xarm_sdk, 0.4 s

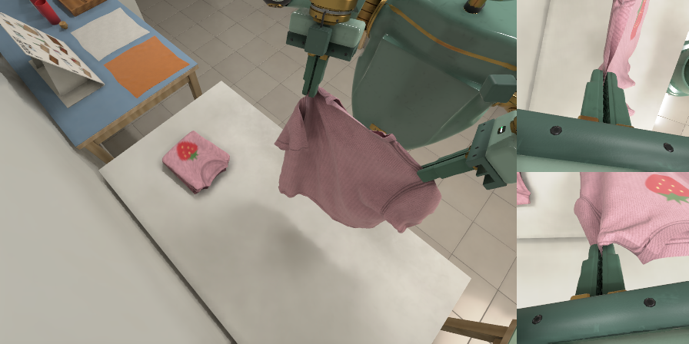R 478 -111 580, 30 15 -94, -30 95 6, 3. L 474 138 571, 29 -36 -88, -95 -6 -29, 3. Base. Camera 786 67 948, -28 -31 -91, -71 71 -2
right.set_servo_cartesian([478.2, -110.8, 579.9, 176.5, 19.4, -163.8])
right.set_gripper_position(20)
left.set_servo_cartesian([474.2, 138.4, 570.6, -161.6, -21.3, -93.4])
left.set_gripper_position(25)
base.move(0.0, 0.0, 0.0)

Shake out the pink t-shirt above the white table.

right.set_servo_cartesian([478.8, -112.4, 577.8, 176.2, 19.2, -166.0])
right.set_gripper_position(28)
left.set_servo_cartesian([475.8, 139.4, 586.2, -160.8, -17.9, -93.1])
left.set_gripper_position(12)
